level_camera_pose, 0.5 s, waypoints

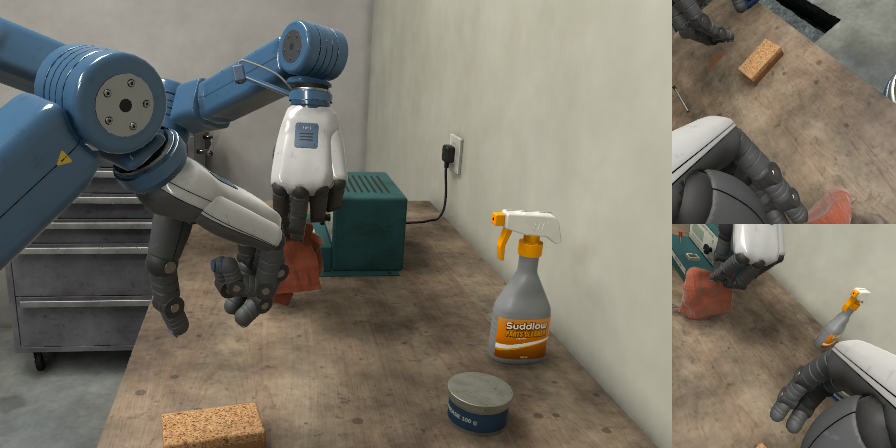R -125 309 656, -10 99 10, 79 2 61, 50, tips 22 30 176, 34 102 178, 9 102 178, -14 57 93, -30 55 85. L -60 323 1004, -3 92 38, -1 -38 92, 0, tips 21 -48 176, 34 -68 177, 9 -69 177, -15 -61 79, -31 -59 72. Camera 469, 1 30 95, 100 -4 0
R469577414490599510579502561050t500500500i500500500m500500500r500500500l500500500 L485581501497592538499462592000t500500500i500500500m500500500r500500500l500500500

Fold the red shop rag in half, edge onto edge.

R469577414490599510579502561051 L485585490497587549499451587000t502486496i498506498m500505497r500499500l501500500
